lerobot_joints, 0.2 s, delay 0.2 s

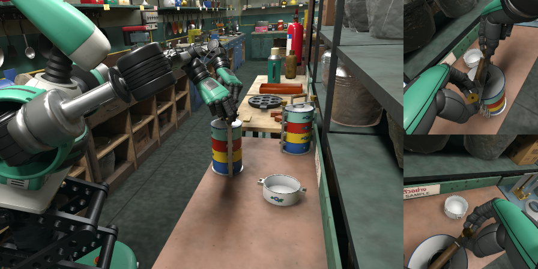R joints 136 5 -100 84 79 -107 148, 605 19 213, 29 10 -95, 34 -94 0, 12, tips 15 33 124, 24 61 125, 6 60 125, -10 42 57, -22 42 51. L joints -52 131 83 81 130 -69 -23, 614 147 211, -26 -16 -95, -54 84 0, 12, tips 15 -33 124, 24 -60 126, 6 -61 125, -10 -42 56, -22 -42 51. Torso joints 67. Base. Camera 434 -803 507, 10 92 -38, 99 -13 -6
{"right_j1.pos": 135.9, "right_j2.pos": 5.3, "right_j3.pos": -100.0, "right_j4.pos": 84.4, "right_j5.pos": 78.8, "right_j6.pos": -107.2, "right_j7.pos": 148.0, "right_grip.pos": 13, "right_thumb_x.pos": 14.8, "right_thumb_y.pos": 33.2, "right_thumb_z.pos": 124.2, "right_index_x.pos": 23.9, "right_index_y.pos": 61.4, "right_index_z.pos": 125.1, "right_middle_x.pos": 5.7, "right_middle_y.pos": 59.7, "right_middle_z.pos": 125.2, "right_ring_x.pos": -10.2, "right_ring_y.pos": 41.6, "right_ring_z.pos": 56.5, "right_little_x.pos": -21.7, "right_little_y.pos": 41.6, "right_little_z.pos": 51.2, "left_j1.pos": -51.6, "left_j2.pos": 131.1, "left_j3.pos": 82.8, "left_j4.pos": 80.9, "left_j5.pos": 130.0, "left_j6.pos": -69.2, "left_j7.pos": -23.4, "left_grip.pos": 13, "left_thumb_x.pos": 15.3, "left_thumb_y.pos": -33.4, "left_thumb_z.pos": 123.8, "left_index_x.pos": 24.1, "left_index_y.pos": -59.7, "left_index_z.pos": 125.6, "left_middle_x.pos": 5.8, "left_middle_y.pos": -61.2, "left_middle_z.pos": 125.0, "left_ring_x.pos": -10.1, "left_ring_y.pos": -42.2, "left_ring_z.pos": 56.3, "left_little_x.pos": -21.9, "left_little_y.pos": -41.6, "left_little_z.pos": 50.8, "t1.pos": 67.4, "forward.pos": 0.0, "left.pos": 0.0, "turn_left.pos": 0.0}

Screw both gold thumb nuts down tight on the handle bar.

{"right_j1.pos": 136.2, "right_j2.pos": 10.0, "right_j3.pos": -99.4, "right_j4.pos": 90.7, "right_j5.pos": 75.9, "right_j6.pos": -102.1, "right_j7.pos": 141.5, "right_grip.pos": 15, "right_thumb_x.pos": 15.0, "right_thumb_y.pos": 31.6, "right_thumb_z.pos": 124.2, "right_index_x.pos": 23.9, "right_index_y.pos": 63.2, "right_index_z.pos": 124.7, "right_middle_x.pos": 5.4, "right_middle_y.pos": 61.3, "right_middle_z.pos": 125.0, "right_ring_x.pos": -10.2, "right_ring_y.pos": 40.9, "right_ring_z.pos": 56.4, "right_little_x.pos": -21.0, "right_little_y.pos": 40.8, "right_little_z.pos": 51.8, "left_j1.pos": -51.4, "left_j2.pos": 130.6, "left_j3.pos": 82.6, "left_j4.pos": 81.6, "left_j5.pos": 129.7, "left_j6.pos": -68.6, "left_j7.pos": -22.4, "left_grip.pos": 15, "left_thumb_x.pos": 14.9, "left_thumb_y.pos": -32.8, "left_thumb_z.pos": 123.8, "left_index_x.pos": 24.3, "left_index_y.pos": -61.4, "left_index_z.pos": 126.0, "left_middle_x.pos": 5.4, "left_middle_y.pos": -61.8, "left_middle_z.pos": 125.0, "left_ring_x.pos": -9.3, "left_ring_y.pos": -41.3, "left_ring_z.pos": 56.2, "left_little_x.pos": -21.2, "left_little_y.pos": -40.9, "left_little_z.pos": 51.4, "t1.pos": 67.4, "forward.pos": 0.0, "left.pos": 0.1, "turn_left.pos": 0.0}
